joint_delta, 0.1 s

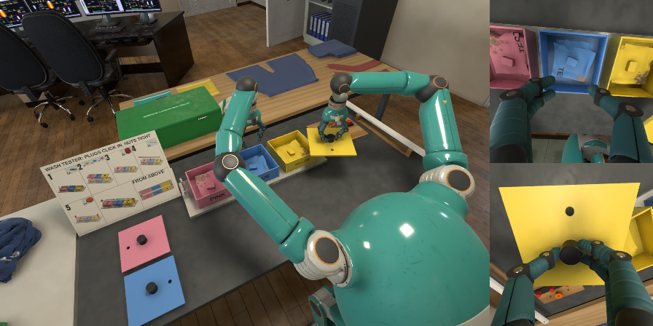R joints 145 66 -88 101 119 -94 4, 481 -132 178, -1 0 -100, 49 87 0, 22, tips 0 -23 145, 12 18 146, -12 16 146. L joints 138 55 -79 65 -73 106 -47, 603 164 205, 0 0 -100, 0 -100 0, 49, tips 0 34 146, 12 -32 147, -12 -32 147. Torso joints 337. Base. Camera -93 467 850, 66 -25 -71, -43 -90 -9

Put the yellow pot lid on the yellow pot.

R493441508434492491416485t500520492i500484494m500485494 L500500500500500500500501t500500500i500500500m500500500
